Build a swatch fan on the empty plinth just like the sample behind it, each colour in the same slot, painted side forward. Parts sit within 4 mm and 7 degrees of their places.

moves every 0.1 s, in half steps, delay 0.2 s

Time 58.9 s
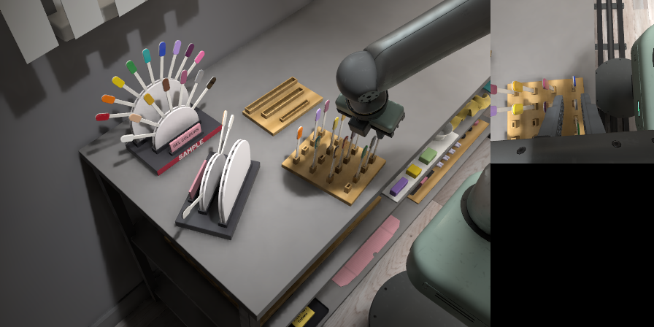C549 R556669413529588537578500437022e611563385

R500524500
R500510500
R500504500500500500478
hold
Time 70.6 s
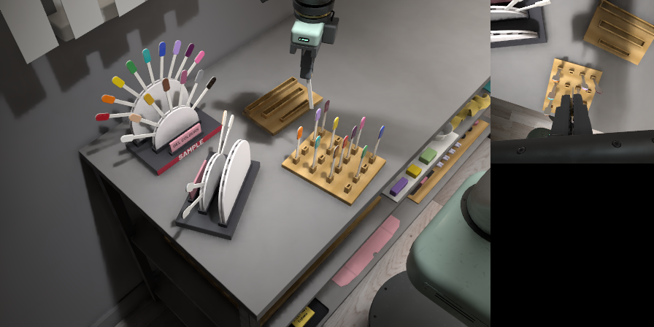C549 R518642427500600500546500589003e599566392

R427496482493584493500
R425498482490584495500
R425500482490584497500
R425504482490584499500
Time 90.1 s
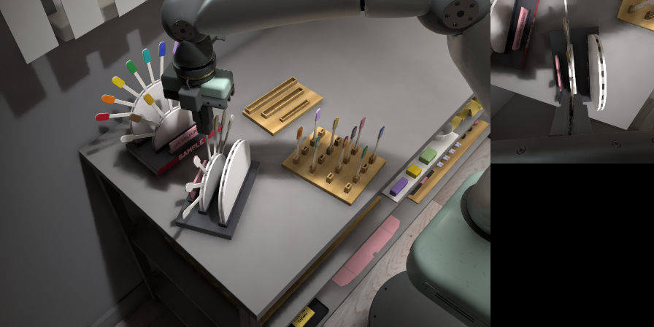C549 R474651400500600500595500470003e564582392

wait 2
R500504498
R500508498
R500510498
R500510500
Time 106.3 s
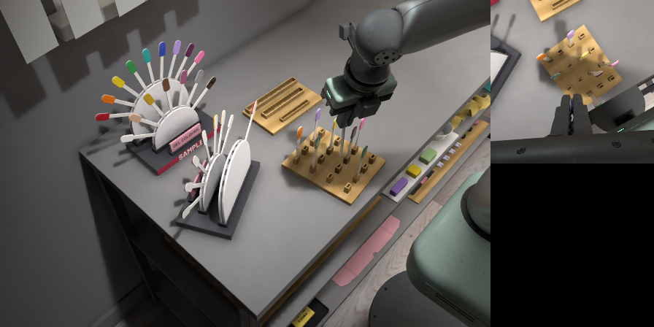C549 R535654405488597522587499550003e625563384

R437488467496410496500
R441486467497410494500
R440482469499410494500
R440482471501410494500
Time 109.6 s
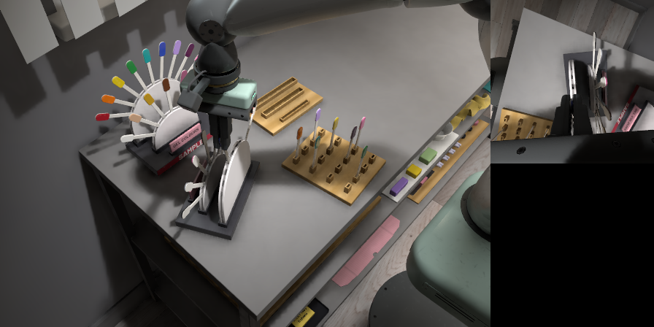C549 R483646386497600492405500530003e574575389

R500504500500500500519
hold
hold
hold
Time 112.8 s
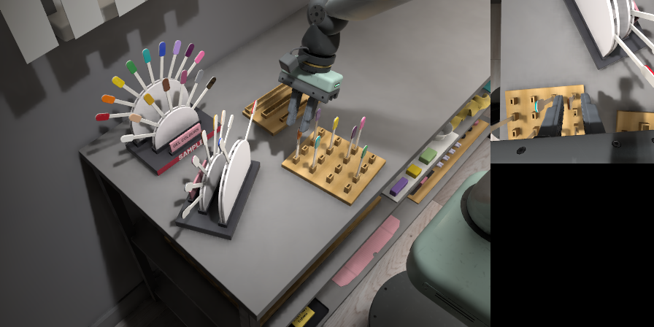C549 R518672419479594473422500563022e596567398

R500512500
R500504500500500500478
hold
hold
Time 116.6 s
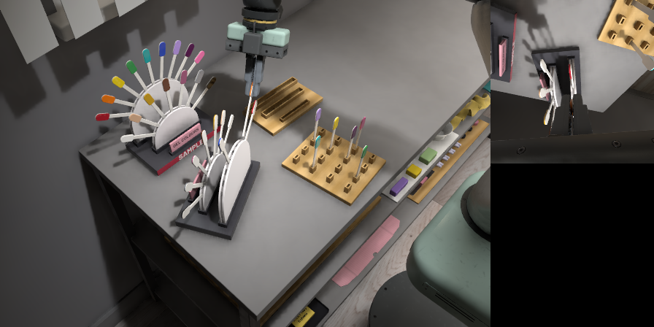C549 R495653426487591460596500470003e575576400

R497508494
R497508494
R499508492
R499508492
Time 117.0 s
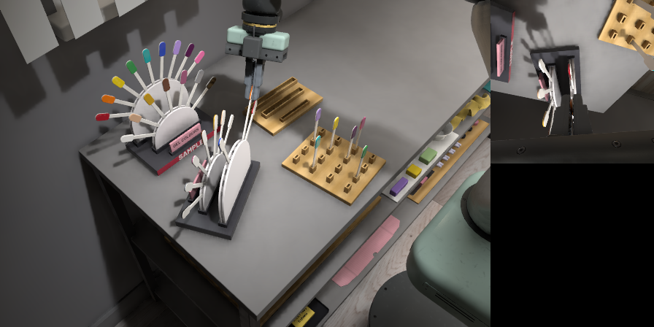C549 R495654425487591460596501470003e575576400

R497508492
R497508492
R499508492
R499508494
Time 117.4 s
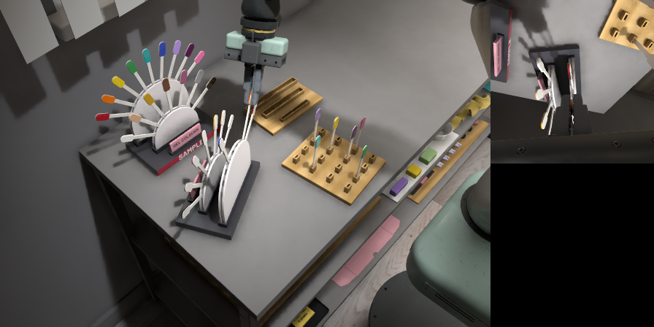C549 R494656423487591460596500470003e575576399

R499506494
R498504496
R498500498500500500519
hold
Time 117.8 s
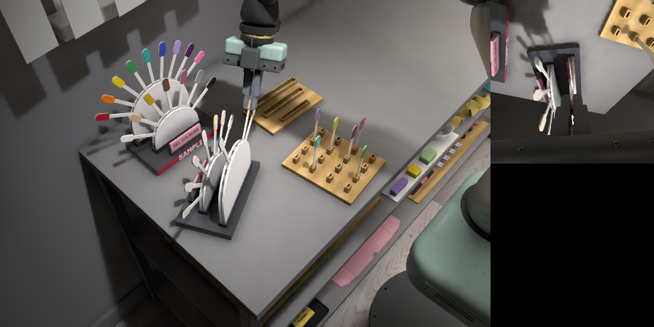C549 R494657421487591460596500470003e574576399

R500500500
hold
hold
hold
R501488506
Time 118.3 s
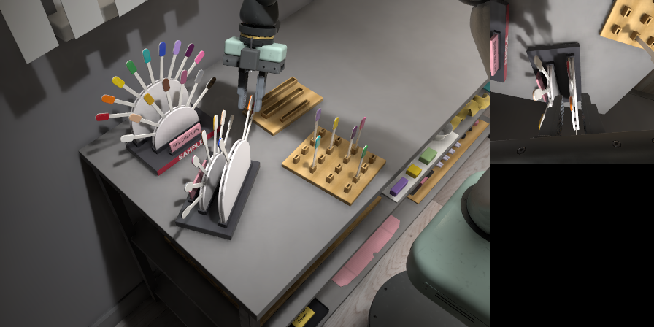C549 R494657421487591460596500470022e574576399

R505474512502502500500
R518458526510504497500
R531452537519508494500
R549474542529514488500
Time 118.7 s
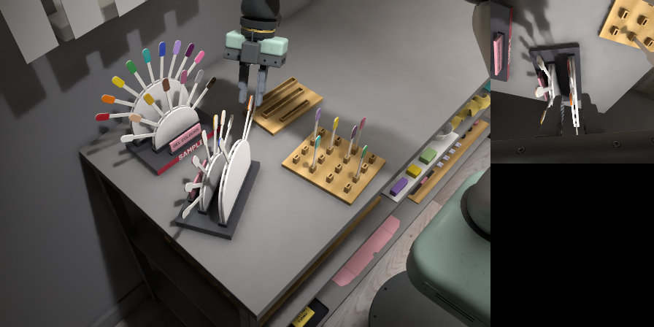C549 R497651425488593465595501468022e577575399

R567502540540518483500
R592522528550522476500
R613532516557524471500
R624530500559526465500
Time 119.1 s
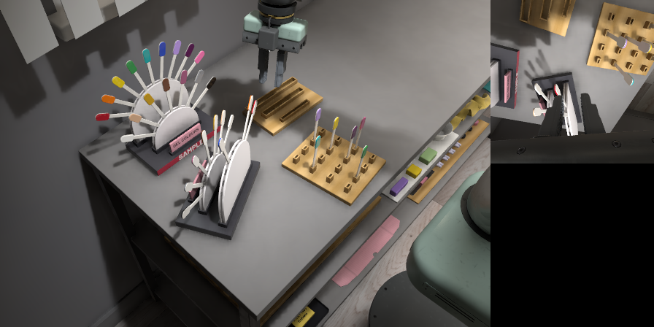C549 R514652433499600497589500455022e588569392

R625524490559528463500
R622520482549522468500
R614520478534516475500
R594526478517510485500
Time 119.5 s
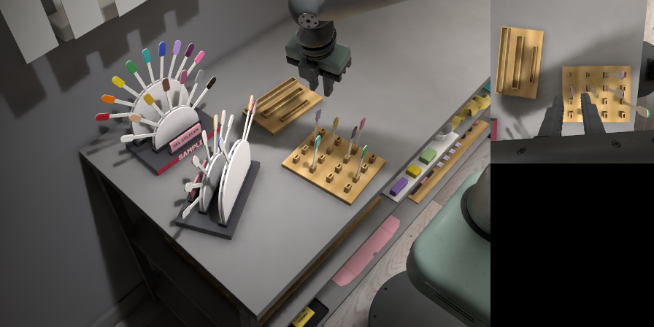C549 R537657431522593530580500441022e602565386

R568532478
R539532487
R516526495500500498500
hold
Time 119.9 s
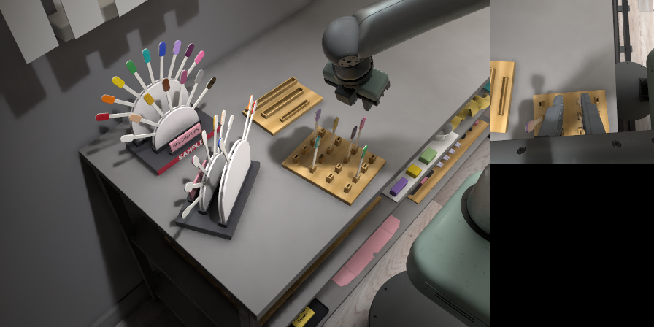C549 R553663427529589536578501437022e610563387

R500504498
hold
hold
R500510500
R500522500
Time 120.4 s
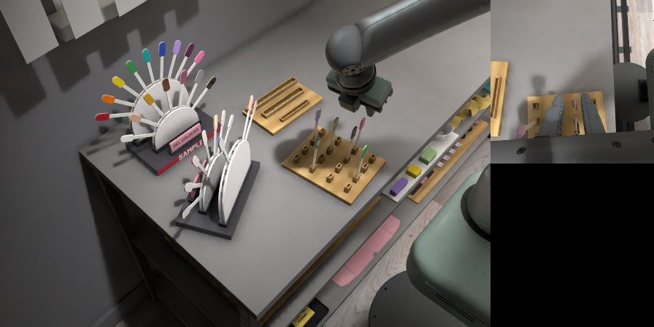C549 R553665427529588536578500437022e609564387

R500538500
R500548500
R498540500
R500524500
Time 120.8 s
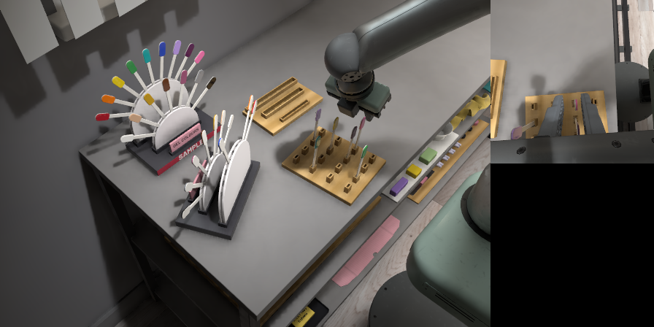C549 R553672427529588536578500437022e604564386

R500510500
R500504500500500500478
hold
hold
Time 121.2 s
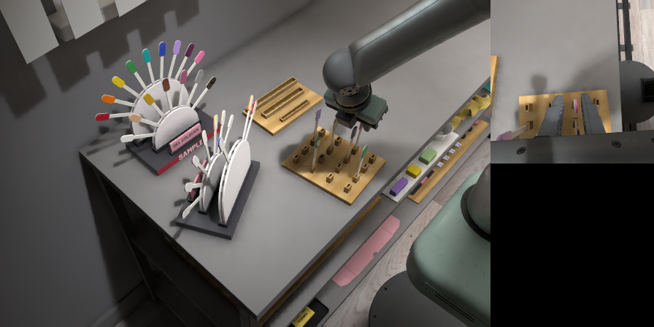C549 R553675427529588536578500437022e601565385

hold
R500498500
R500488500
R500474500
R500450498
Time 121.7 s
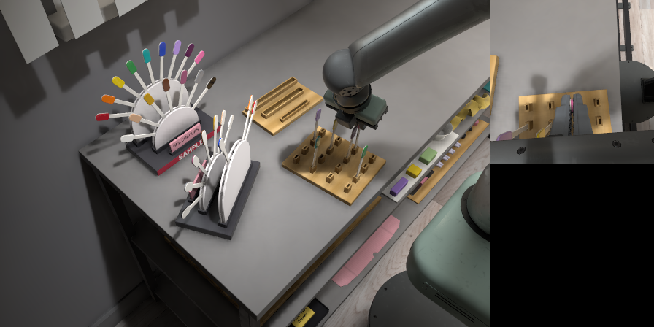C549 R553675427529588536578500437003e602565385

R498428498
R494406498
R488392495500496500500
R477392488496480502500
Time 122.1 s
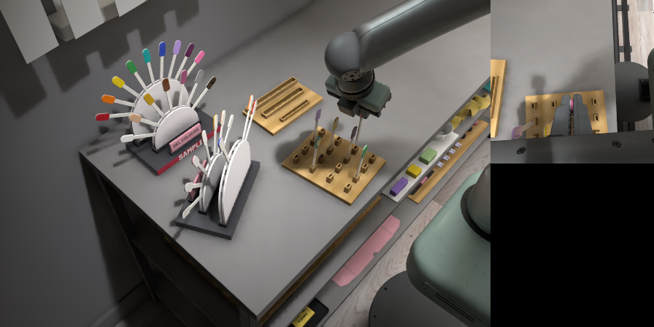C549 R553662427529588536578500437003e612563387

R463404483490462505500
R446434475485446507500
R434466468483436507500e513500511
R429498464480428504500
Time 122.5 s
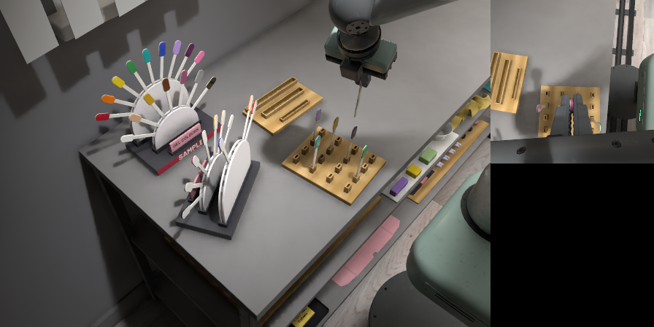C549 R546640424519591536589500454003e622563388

R429522462476420504500
R431534458476418500500
R436534454476418496500
R440532451477420492500
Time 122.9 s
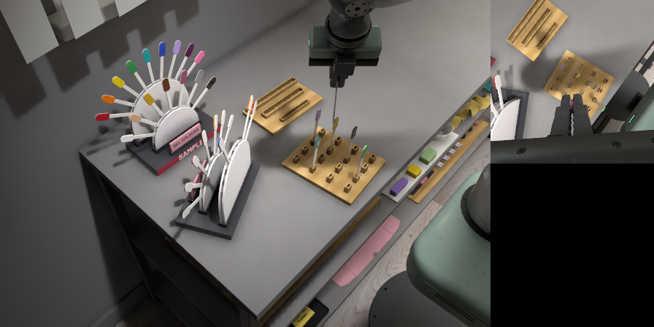C549 R531641415498597525600499510003e618563388

R444526449477420490500
R446524445479418486500
R449522443483418483500
R451520442486418481500
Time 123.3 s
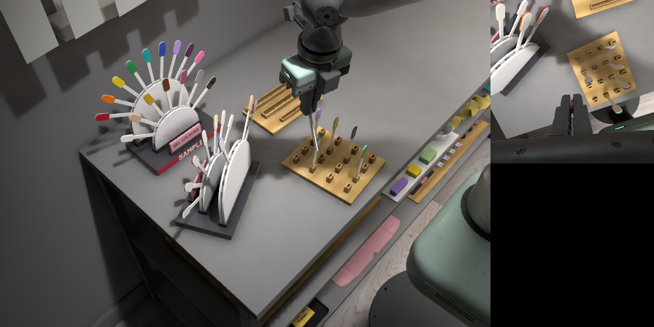C549 R518647404496600506576500565003e604564384

R453516444488418479500
R455514444492418477500
R454514446496418476500
R454512446500418476500e419542465
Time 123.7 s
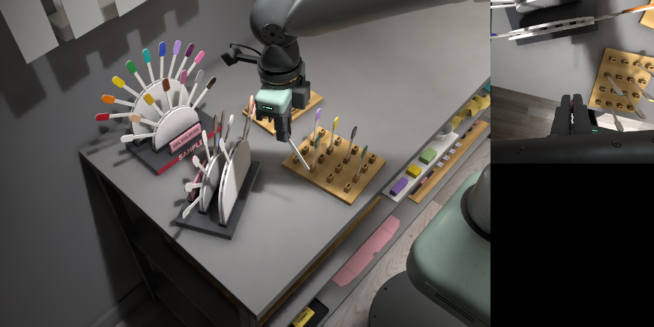C549 R507651392511599498523500597003e585570379

R454510448504418476500
R456508446510420479500
R454506450512420479500
R450506448514420481500
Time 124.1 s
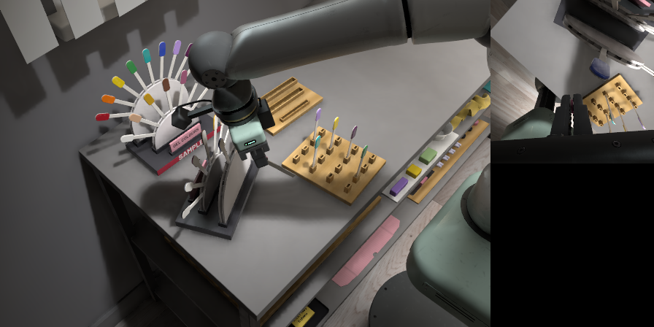C549 R496654378528595514455500589003e568580371

R446508445517422483500
R443510441517430487500
R439512441515440491500
R444516449510460495500
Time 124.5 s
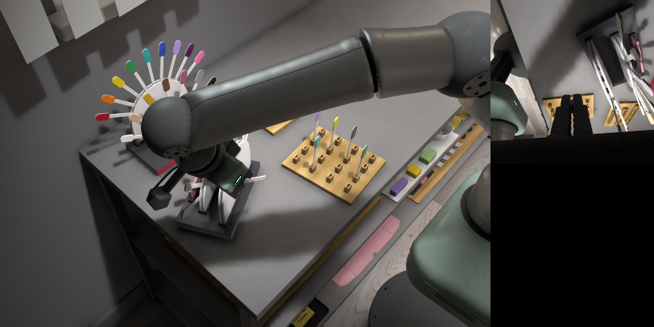C549 R486655368525589539416500555003e558591361

R455518458506478499500
R471522484502490500500
R488522503
R499514514
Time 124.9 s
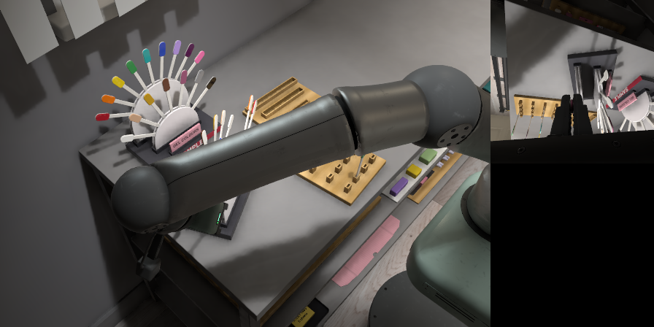C549 R475659357517585550405501530003e551601355

R503510512
hold
hold
hold
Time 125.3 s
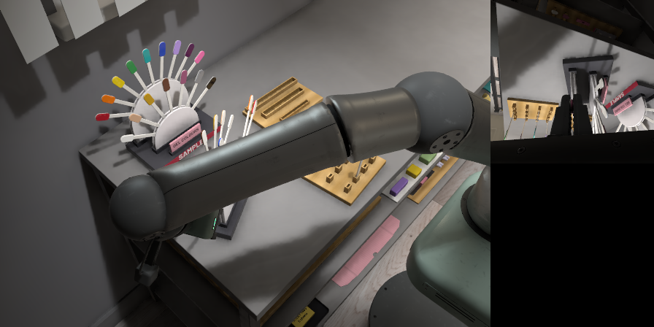C549 R475662360516585550405500530003e551600356

R500500504
R499502506
R501504508
R503504508
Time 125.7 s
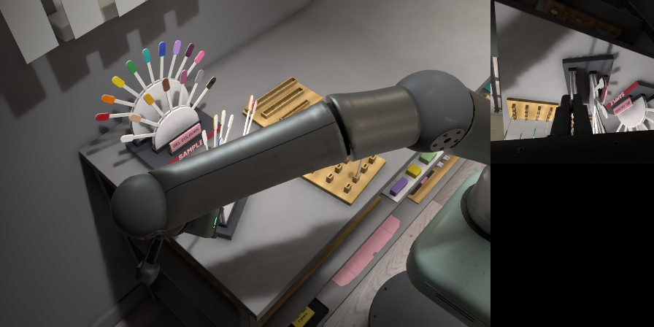C549 R475662360516585550405500530003e551600356

R503506510
R503506510
R503506508
R503506508
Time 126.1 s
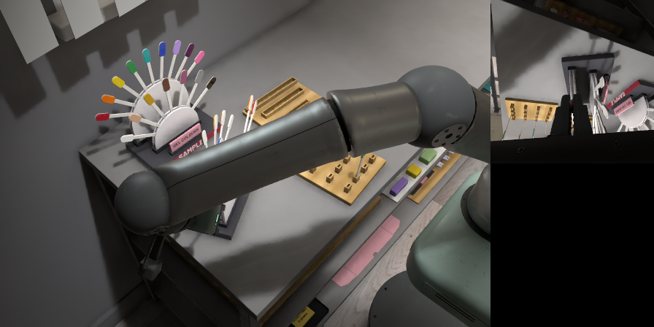C549 R475663362516585550405500530003e552599357

R503506510
R503506510
R503506508
R501504508
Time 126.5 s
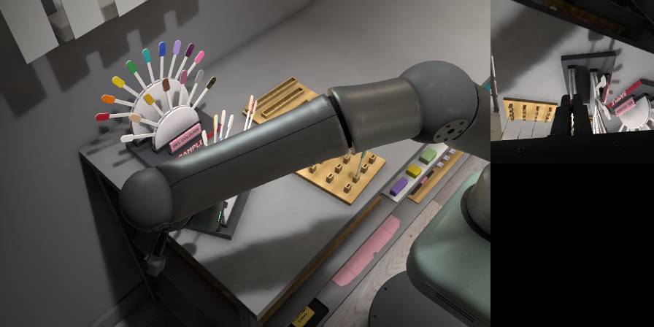C549 R476665365516585550405500530003e552598358

R501502506
R502502504500500500519
hold
hold
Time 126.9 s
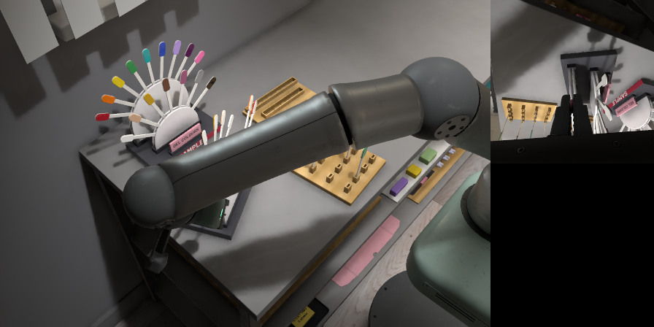C549 R476665366516585550405500530022e553597358

hold
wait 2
R497490494
R497476488
R505462492
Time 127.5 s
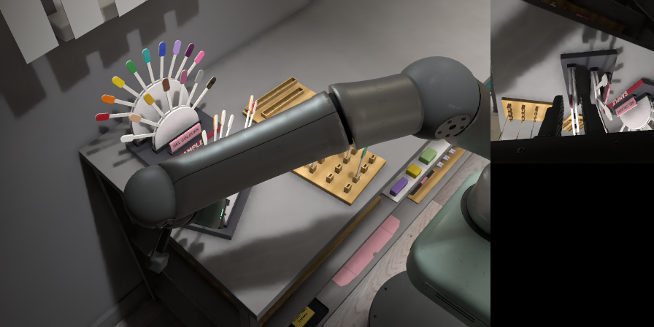C549 R476664366516585550405500530022e552597358

R518452505e524476498
R538452531e543454512
R555458557
R566466578
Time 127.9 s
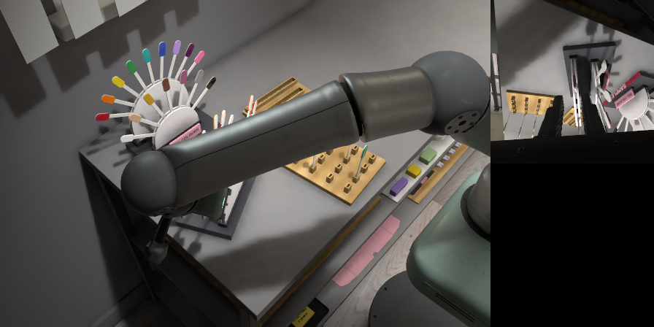C549 R480655367516585550405500530022e558592359

R571478582496502502500
R574490580481508506500
R576496579465516513500
R576504573452520518500
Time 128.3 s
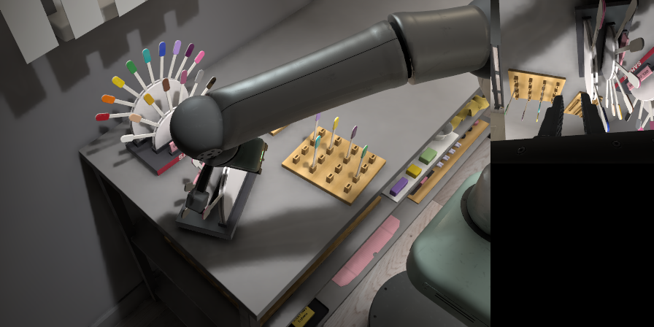C549 R495650385515588544405500533022e573577370

R575508568448522524500
R573512568447524528500
R573514566449524528500
R573516566451524530500
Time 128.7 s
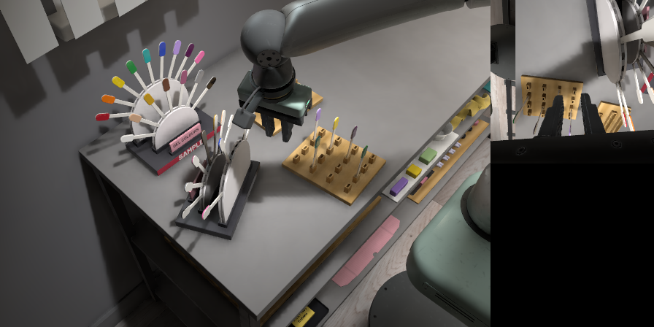C549 R512652401503600507412499548022e596566384

R571518568455522530500
R571522568468516521500
R567528566483510513500
R558532555492504505500
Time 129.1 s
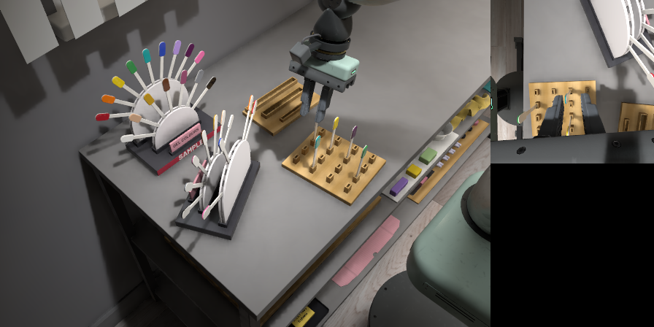C549 R528656416481595476421500561022e611564390

R543534542
R522532522
R509524509
R502512502
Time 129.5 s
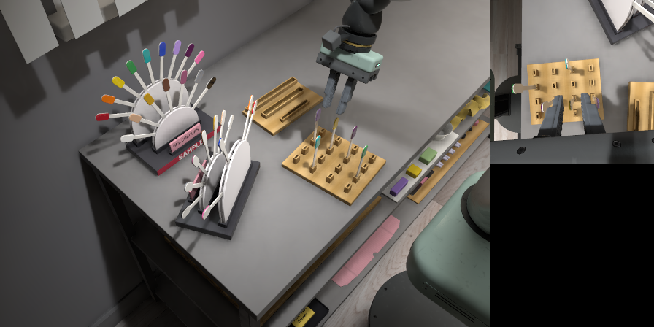C549 R537664425478594473422500563022e611564391

R500504500
hold
hold
R500510500502500500500
R500524500
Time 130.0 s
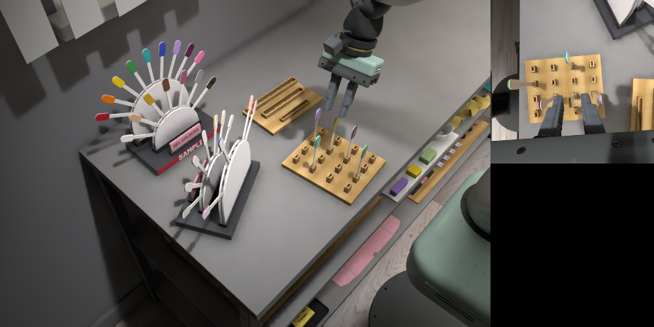C549 R537665425479594473422500563022e610564392

R500538500
R500546502
R500538500
R500524500
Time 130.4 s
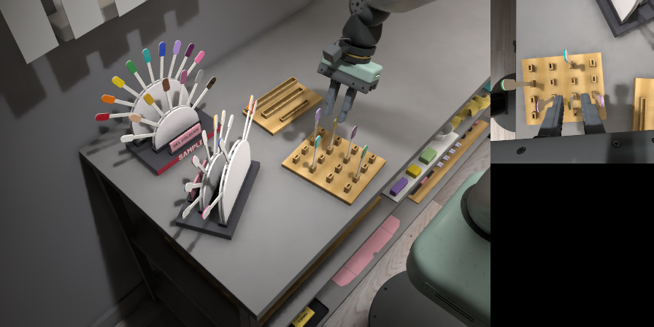C549 R537671425479594474422500563022e606564393

R500510500
R500504500500500500478
hold
hold
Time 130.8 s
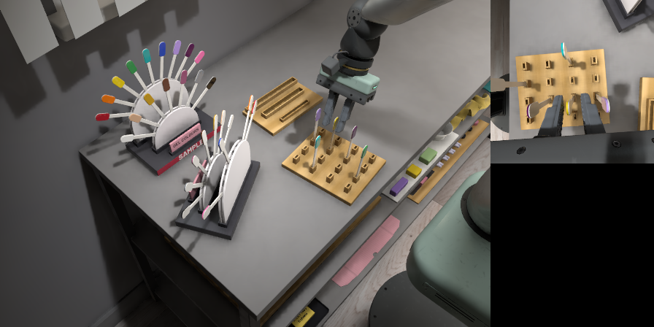C549 R537676425478594474422500563003e604565394

hold
R500498500
R500488500
R500472500500502500500
R496450500502510498500
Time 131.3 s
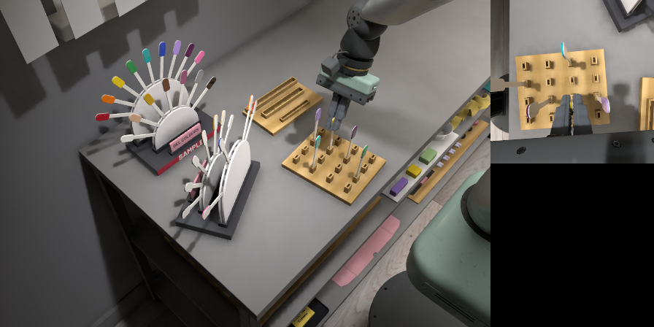C549 R537675425478594474422500563003e604565393

R490434501502524496500
R482432502505548492500
R476438504507572489500
R470448499507584487500
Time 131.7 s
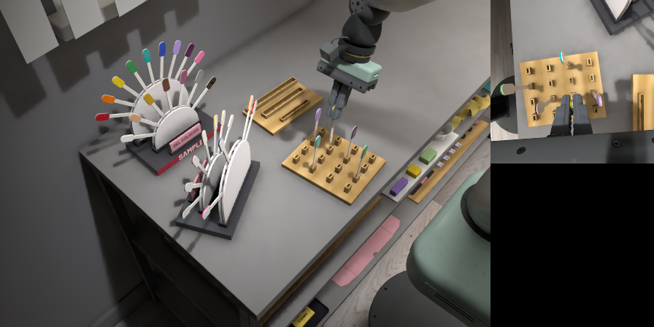C549 R535662426477595481437500577003e613563390

R466456501505588484500
R464462499503588484500
R462466497499588484500
R460468497497590484500
